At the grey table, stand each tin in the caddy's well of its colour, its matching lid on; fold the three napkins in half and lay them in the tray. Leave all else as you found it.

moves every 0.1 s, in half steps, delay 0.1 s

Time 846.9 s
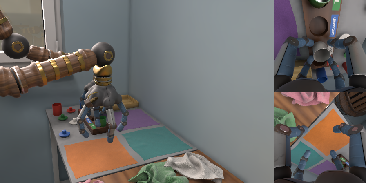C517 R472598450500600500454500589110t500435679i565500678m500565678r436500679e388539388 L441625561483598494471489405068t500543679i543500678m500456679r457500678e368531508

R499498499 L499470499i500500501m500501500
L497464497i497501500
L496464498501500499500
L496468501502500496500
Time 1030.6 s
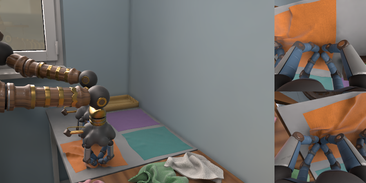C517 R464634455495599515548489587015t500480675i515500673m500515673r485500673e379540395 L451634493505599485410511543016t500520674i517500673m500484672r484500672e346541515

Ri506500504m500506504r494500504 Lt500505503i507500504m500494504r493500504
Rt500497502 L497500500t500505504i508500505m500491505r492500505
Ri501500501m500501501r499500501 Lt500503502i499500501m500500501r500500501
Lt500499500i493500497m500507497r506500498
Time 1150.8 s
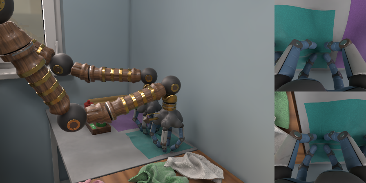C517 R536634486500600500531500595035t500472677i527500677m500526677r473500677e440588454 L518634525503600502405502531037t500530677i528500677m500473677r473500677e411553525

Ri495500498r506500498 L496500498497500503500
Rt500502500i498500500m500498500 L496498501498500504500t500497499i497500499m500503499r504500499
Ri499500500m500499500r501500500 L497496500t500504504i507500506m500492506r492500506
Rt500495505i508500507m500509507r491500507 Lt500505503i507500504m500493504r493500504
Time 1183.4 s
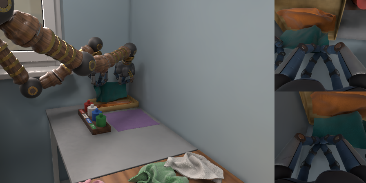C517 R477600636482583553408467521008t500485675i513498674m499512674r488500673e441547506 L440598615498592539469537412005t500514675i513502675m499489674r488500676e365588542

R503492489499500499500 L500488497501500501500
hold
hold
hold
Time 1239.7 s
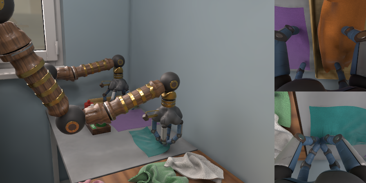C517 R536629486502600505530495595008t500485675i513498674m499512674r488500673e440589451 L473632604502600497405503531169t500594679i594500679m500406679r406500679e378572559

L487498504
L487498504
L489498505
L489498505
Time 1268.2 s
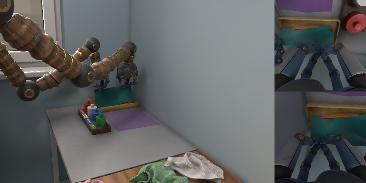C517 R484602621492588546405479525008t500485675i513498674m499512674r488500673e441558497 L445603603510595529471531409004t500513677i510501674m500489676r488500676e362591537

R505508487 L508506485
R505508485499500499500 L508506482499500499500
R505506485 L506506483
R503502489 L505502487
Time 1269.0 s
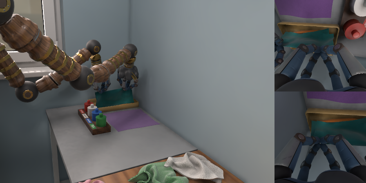C517 R486605618493589545405480525008t500485675i513498674m499512674r488500673e441561495 L448605598510595528471530409004t500513677i510501674m500489676r488500676e361591535

hold
R500502494 L502500496499500501500
R503506492 L502504493
R503508492 L503508492499500501500
R500508494 L500510494498500504500
R496508504 L497506503
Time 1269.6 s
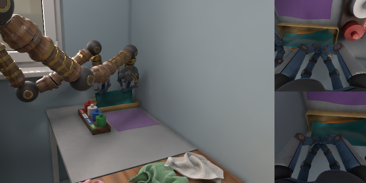C517 R486607617493589545405480525008t500485675i513498674m499512674r488500673e441562495 L448607597509596527471529409004t500513677i510501674m500489676r488500676e362591535

R491508514 L494504511499500501500
R487504521501500501500 L490506518499500501500
R485504522 L488506519498500504500
R485506519503500500500 L490506518
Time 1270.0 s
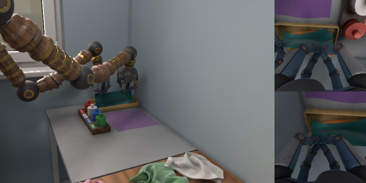C517 R484609621492589546405479525008t500485675i513498674m499512674r488500673e440559497 L447608600507596526470527408004t500513677i510501674m500489676r488500676e362591537

R488508517504500502500 L491508517500498503500
R491510514 L490512515500498503500
R494510514504500502500 L491512514500500503500
R491512514504500502500 L493514513497500503500
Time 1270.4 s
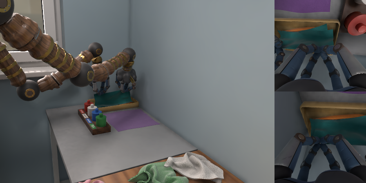C517 R482611625491588547406477524008t500485675i513498674m499512674r488500673e440557499 L445611605504597525470526408004t500513677i510501674m500489676r488500676e362590538

R491514511 L493514513
R491514511503500500500 L493516513500500503500
R491514511 L494516511500500503500
R494514511503500500500 L494516511500500503500
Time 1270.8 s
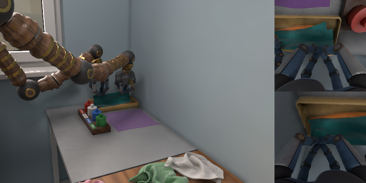C517 R480615629490587549406476524008t500485675i513498674m499512674r488500673e439555501 L443615608502597524470523408004t500513677i510501674m500489676r488500676e362590539

R494516508 L494518511500500503500
R494518508501500501500 L495518510500500503500
R494516508503500503500 L497516508498500504500
R496514507504500502500 L497518508
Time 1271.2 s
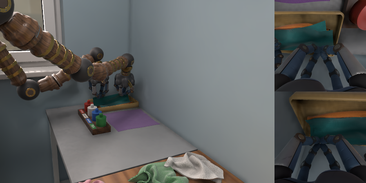C517 R479619632489586550406475523008t500485675i513498674m499512674r488500673e440552503 L442619611500597523469522407004t500513677i510501674m500489676r488500676e362590540

R496516507 L497518508499498501500
R494516505504500502500 L496518507499498501500
R494516505504500502500 L494518508498500504500
R494514505504500502500 L494518508
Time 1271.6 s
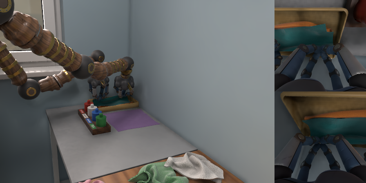C517 R478624634488585552406473522008t500485675i513498674m499512674r488500673e440550505 L441624613498598522469520407004t500513677i509501674m500489676r488500676e362589541

R496510504504500502500 L497514506500500503500
R496508501 L497512503
R496504498 L497508503
R496500496 L497502500500500500500
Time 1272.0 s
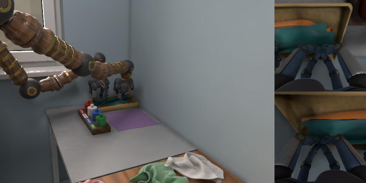C517 R477627636487583554407472522008t500485675i513498674m499512674r488500673e440547506 L440628615495598521469519407004t500513677i509501674m500489675r488500676e362589542

hold
hold
hold
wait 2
R499496493
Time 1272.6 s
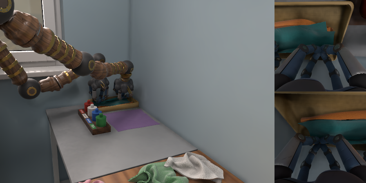C517 R477627636487584554407472522008t500485675i513498674m499512674r488500673e440547506 L440628615495598521469519407004t500513677i509501674m500489675r488500676e362589542

hold
hold
R497496494501500501500
hold
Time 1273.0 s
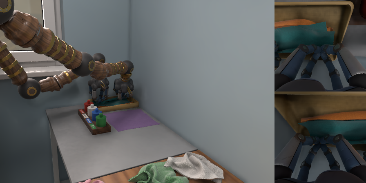C517 R477627636487583554407471522008t500485675i513498674m499512674r488500673e440548506 L440628615495598521469519407004t500513677i509501674m500489675r488500676e362589542

hold
R497496497 L499498499504500502500
R497496500503500500500 L499498501508500503500
R497494500506500503500 L497498503513500505500
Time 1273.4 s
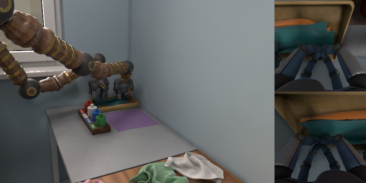C517 R477627637487583555407471521008t500485675i513498674m499512674r488500673e440548506 L440628616494597524469521407004t500513677i509501674m500489675r488500676e362590541

R497494500506500503500 L497498506515500505500
R496494501506500503500 L497496506517500506500
R494494503507498504500 L494496505517498509500
R496494498506498503500 L496498504515498508500
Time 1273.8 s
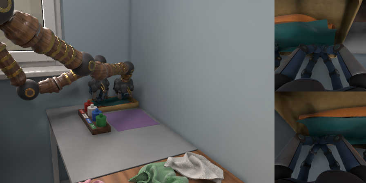C517 R476626638484580558408467519008t500485675i513498674m499512674r488500673e440547506 L439627618489593535468530410004t500513677i509501674m500489675r488500676e361590540

R497494497506500503500 L497498503511500506500
L499496499507500504500
R499496496
hold
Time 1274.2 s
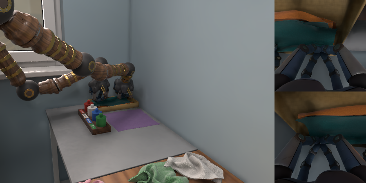C517 R476626639483578560408466519008t500485675i513498674m499512674r488500673e440548506 L439627618486591540467534412004t500513677i509501674m500489675r488500676e361591539

hold
L499498499t500494497i495499497m500507496r507500496
Lt500496498i497499498m500505497r505500497
Rr504500498 Li498499499m500505498
Rt500501501i497502499m501498499r501500500 Lt500498499i500499500m500502499r502500499
R497496494t500496503i504502502m501505502r494500503 Lt500504500i506499502m500495501r496500501
Rt500492504i510502504m501510504r489500505 Lt500509502i512499504m500490503r490501503
Rt500492503i512501504m501511504r489500504 Lt500509502i512500504m500490503r490500503
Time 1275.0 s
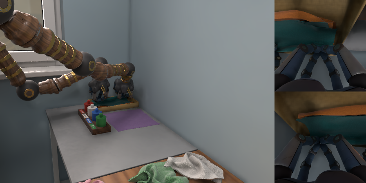C517 R476626639483578560408466519013t500483677i514500675m500515675r486500675e440548506 L439627619486591540467534412010t500516677i513500676m500486677r486500676e361591539

Ri508500503
Li503500501
Lm500498500
Rt500499500i502500500m500501500r498500500 Li501500500r499500500
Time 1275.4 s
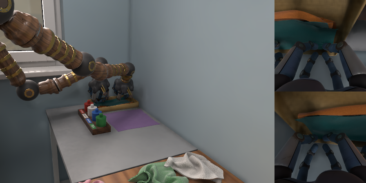C517 R476626639483578560408466519029t500476679i524500679m500524679r476500678e440548506 L439627619486591540467534412027t500523679i523500679m500477679r477500679e361591539

hold
Ri501500500
R497492494 L499494499
R497486497503500500500 L499488499503500500500
R497480497504500502500 L499482499
R497474494 L499476499504500499500
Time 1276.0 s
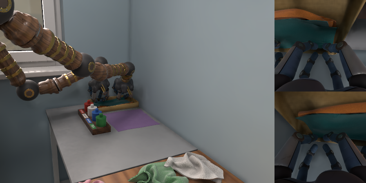C517 R476624639482577561408465518030t500475679i525500679m500525678r475500678e440549505 L438625619486590541467535412027t500523679i524500679m500477679r477500679e361591539

R499468493 L500470497503502497500
R499468493 L500470494502502496500
R500470492499500499500 L500470492502500493500
R503470489497500497500 L502472490500502494500
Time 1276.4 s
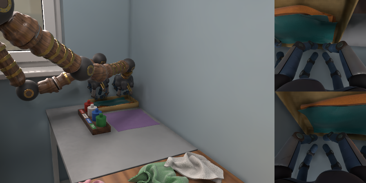C517 R476618638483578561408465518030t500475679i525500679m500525679r475500678e439553503 L439619618490590543468538413027t500523679i524500679m500477679r477500679e360591538

R506470486496500498500 L505470487497502494500
R506472483494500497500e501492507 L508472485496500493500
R508474482493500496500 L509476480495502491500
R506476480492500497500 L509476480495502491500
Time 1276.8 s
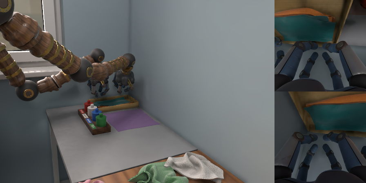C517 R477612635485581557407468520030t500475679i525500679m500525679r475500678e438554502 L440613615496591540469537413027t500523679i524500679m500477679r477500679e361591538

R508480482493500496500 L506482483495500494500
R506486486494500497500 L505486487496500496500
L503492492
R502496496
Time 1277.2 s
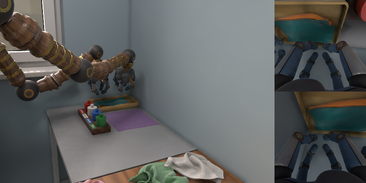C517 R479609633487583554407471521030t500475679i525500679m500525679r475500678e439554502 L442611613499593538470536412027t500523679i524500679m500477679r477500679e361591538

R499498496
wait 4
R500498497
hold
R499498499
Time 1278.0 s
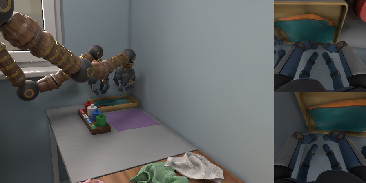C517 R479609633486583554407471521030t500475679i525500679m500525678r475500678e439554502 L442611613499593538470536412027t500523679i524500679m500477679r477500679e361591538

hold
hold
R503496486499504499500 L503496492499504499500
R511494473497508497500 L505494485497508497500
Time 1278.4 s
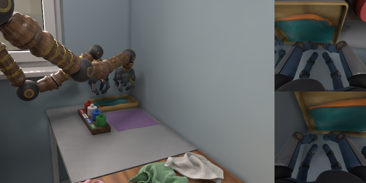C517 R479609633487583554407471522030t500475679i525500679m500525678r475500678e439554502 L442611613500593537469535412027t500523679i524500679m500477679r477500679e361591538

R517494459496512498500 L506492478497512497500
R520492451494514500500t500499500i501500500m500501500r499500500 L509492475494516497500t500501500i501500500m500499500r499500500
R521496444493516498500 L512492472494518497500
R523496443493518498500 L512490472494518497500
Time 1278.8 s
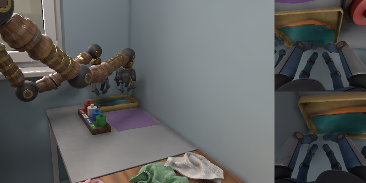C517 R483608624493585552409473532031t500475679i525500679m500525678r474500678e437563495 L444610608505594534461533414028t500524679i524500679m500476679r476500679e360592537

R523496443492518500500 L512492472494520497500
R523496446492520500500t500499500m500501500 L514494474494520497500t500501500i501500500m500499500r499500500
R520496448493520501500 L513496476494518497500
R518498450493518501500 L512496478496518498500
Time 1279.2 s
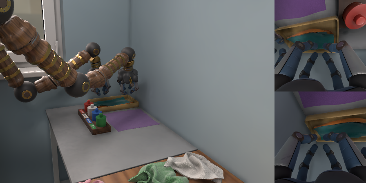C517 R488608613500588548414476545032t500474679i526500679m500526679r474500678e436568490 L447608603512595529450531419029t500524679i525500679m500476679r476500679e359592537

R517498451493518501500 L511498479497520500500
R514498454493518501500t500499500i501500500m500501500r499500500 L510498482497520500500t500501500i501500500m500499500r499500500
R513498455493520501500 L512500483497520500500
R513500455493520501500e490510493 L512500483497520500500r499500500
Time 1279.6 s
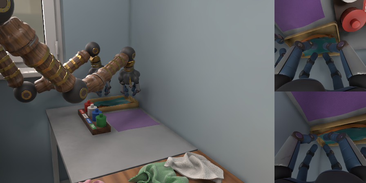C517 R493608601507590542423478560034t500473679i526500679m500527679r474500678e435574485 L450608598516596524438529428031t500525679i526500679m500475679r475500679e359592536

R513500455494518503500 L512500486496520501500
R511500456494518503500i501500500m500501500r499500500 L513500488497520503500t500501500i501500500m500499500r499500500
R511502456493520504500 L513500488499520501500r499500500
R511502459494520505500 L513500488499520501500t500501500i501500500m500498500r498500500
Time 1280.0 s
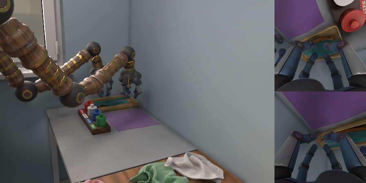C517 R495609591511592537433479571035t500473679i527500679m500527679r473500678e433577482 L453609595518596519426527438033t500526679i526500679m500474679r474500679e360591537

R508502459496520504500 L513502488498518504500t500501500r499500500
R508502459496520504500t500499500i501500500m500501500r499500500 L513502488498518504500m500499500
R507504461496518504500 L514502489500520503500
R505502462496518504500 L514504489500520503500t500501500i501500500m500499500r499500500
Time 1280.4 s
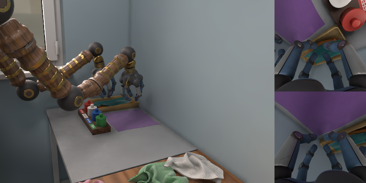C517 R498609582513594532446479582036t500472679i528500679m500528679r472500678e432579478 L457610592519597516417524449035t500527679i527500679m500473679r473500679e362590539

R504504461496520504500 L514504489500520503500
R504504463496520504500t500499500i501500500r499500500 L514502489500520503500
R504504466496520504500 L514502489500520503500
R504504466496520504500 L513504490498520504500t500501500i501500500m500499500r499500500
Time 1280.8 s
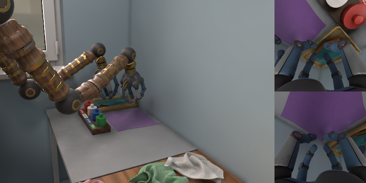C517 R499611574514595528460480589038t500471679i529500679m500529679r471500678e430581476 L460611590518598513410522463037t500528679i528500679m500472679r472500679e364589540

R502506465496520504500 L513504490498520504500
R502504468496518504500t500499500i501500500m500501500r499500500 L514504489500520503500
R502504468496518504500 L516504491500518503500
R501506466494520503500 L516506491500518503500t500501500i501500500m500499500r499500500
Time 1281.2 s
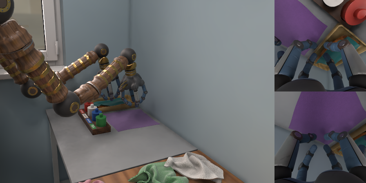C517 R500612566515596523474482595039t500470679i530500679m500529679r470500679e429583474 L464612588517598509404518477038t500529679i529500679m500471679r471500679e366587542

R501508469494520503500 L516508488500520503500
R499508470496520504500t500499500i501500500m500501500r499500500 L517508489501520501500
R498508469496520504500 L517508492501520501500
R498510469496518504500 L516508491500518503500t500501500i501500500m500499500r499500500
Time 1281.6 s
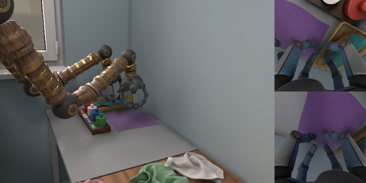C517 R500614559515597517490485598041t500469679i530500679m500530679r470500679e428585472 L468614586516598507402516492040t500530679i529500679m500470679r471500679e369586543

R498512472496518504500 L516510491501518504500
R498512472496520504500m500501500 L516512491503520503500
R495512472498520504500 L516514491501520501500
R494514473498520504500 L519512491500518503500t500501500i501500500m500499500r499500500
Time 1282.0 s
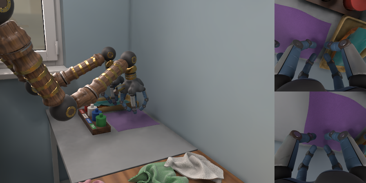C517 R500617553514598512505487599042t500469679i531500679m500531679r469500679e427586470 L472617584514599506401513507041t500531679i530500679m500469679r470500679e371584544

R494514473496520504500 L519512491503518503500
R495514474496518504500t500499500i501500500m500501500r499500500 L519514491503520503500
R494514476498518504500 L517514492503518503500
R494512479498516504500 L516510493503516503500t500501500i501500500m500499500r499500500
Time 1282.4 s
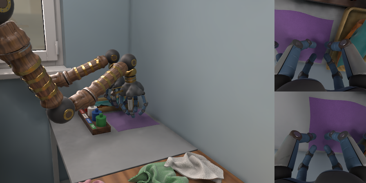C517 R499621547513599508521489597043t500469679i531500679m500531679r469500679e425588467 L476621583512599505403510522043t500531679i531500679m500469679r469500679e374582545

R493508484497512503500 L510508493501514501500
R495506489499510501500 L506506495500510500500
L503502497
hold
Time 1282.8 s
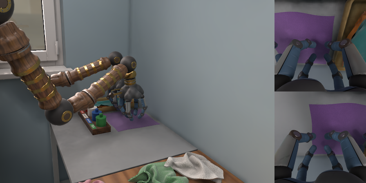C517 R498623544511599506530491595044t500468679i532500679m500532679r468500679e424589466 L478623582511599505405509531045t500532679i532500679m500468679r468500679e375581546

L499498499
hold
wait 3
R499498501 L497498500
hold
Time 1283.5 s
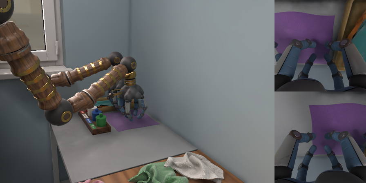C517 R498623544511599506530491595044t500468679i532500679m500532679r468500679e424589467 L479623582511599505405509531045t500532679i532500679m500468679r468500679e375581546

hold
hold
R497510500499500501500 L500508503
R497520503498502504500 L503518506500502503500
R498524504 L501522504
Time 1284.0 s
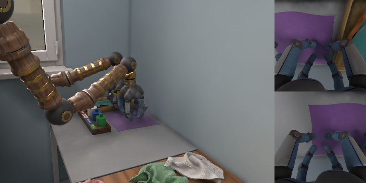C517 R498625544510599505530492595044t500468679i532500679m500532679r468500679e424588467 L479625582511599505405509531045t500532679i532500679m500468679r468500679e376580546

R500524500 L500522500
R497524497 L499522499500500500500
R497520497 L497520497
R499516499 L497516497
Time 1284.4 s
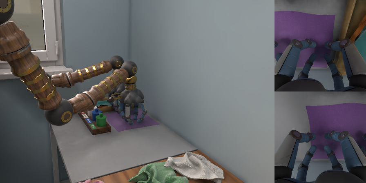C517 R498630545509599505531492595044t500468679i532500679m500532679r468500679e424589466 L479630583509599505405507532045t500532679i532500679m500468679r468500679e375581546

R499514499 L499514499
R499512499 L500512500
R499508499 L499508499
R500506500 L499504499
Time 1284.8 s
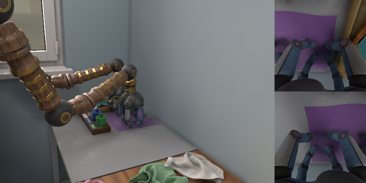C517 R498633545509599505531492595044t500469679i532500679m500532679r468500679e424589465 L479633583509599505405507532045t500532679i532500679m500468679r468500679e375581546

L499506499i501500500
R501508501 L500506500
R504508502i501499500 L504506502
R508508503 L507506502
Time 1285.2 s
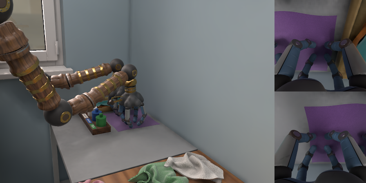C517 R498633545509599505531493595044t500468679i532500679m500532679r468500679e424589466 L479633583509599505405507532044t500532679i532500679m500468679r468500679e376580546

R510506505 L508506503
R510506505 L510506505
R510508505i500502500 L510506505
R508506503i499502500 L507506504i500498500
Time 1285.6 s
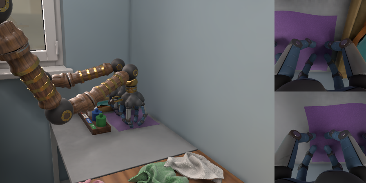C517 R499633545509600504531493595045t500468679i533498679m500532679r468500679e425588467 L480633583509600505405507531045t500532679i533501679m500468679r468500679e377579547

R510506502 L506506503
R510506502i499502500 L508506503
R508506503 L508504503i500498500
R508506503 L508504503
